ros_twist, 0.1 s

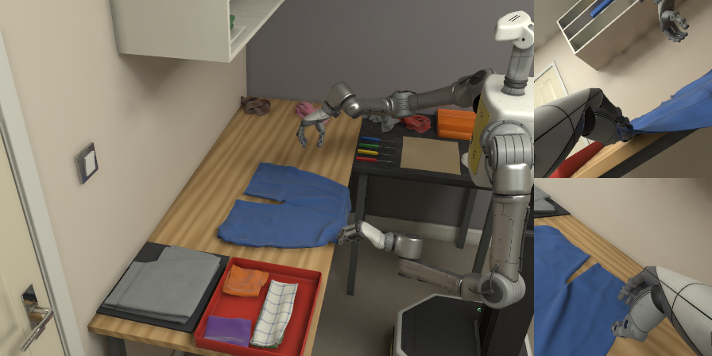R 688 -194 195, -4 2 -100, 100 -1 -4, 39, tips 14 23 134, 25 78 135, 6 79 135, -12 79 132. L 513 155 22, 82 -1 -57, -57 1 -82, 0, tips 18 -46 135, 27 -56 136, 8 -54 135, -11 -51 132. Base. Camera 417 1663 1195, 20 -83 -53, -97 -24 0

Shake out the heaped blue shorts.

right_twist: {linear: {x: 0.083, y: 0.033, z: -0.083}, angular: {x: 0.05, y: -0.05, z: 0.00}}
right_gripper: {position: 0.039}
right_thumb: {thumb_x: 0.000, thumb_y: 0.000, thumb_z: 0.000}
right_index: {index_x: 0.000, index_y: 0.000, index_z: 0.000}
right_middle: {middle_x: 0.000, middle_y: 0.000, middle_z: 0.000}
right_ring: {ring_x: 0.000, ring_y: 0.000, ring_z: 0.000}
left_twist: {linear: {x: 0.000, y: 0.000, z: 0.000}, angular: {x: 0.00, y: 0.00, z: 0.00}}
left_gripper: {position: 0.000}
left_thumb: {thumb_x: 0.000, thumb_y: 0.000, thumb_z: 0.000}
left_index: {index_x: 0.000, index_y: 0.000, index_z: 0.000}
left_middle: {middle_x: 0.000, middle_y: 0.000, middle_z: 0.000}
left_ring: {ring_x: 0.000, ring_y: 0.000, ring_z: 0.000}
cmd_vel: {linear: {x: 0.000, y: 0.000}, angular: {z: 0.00}}
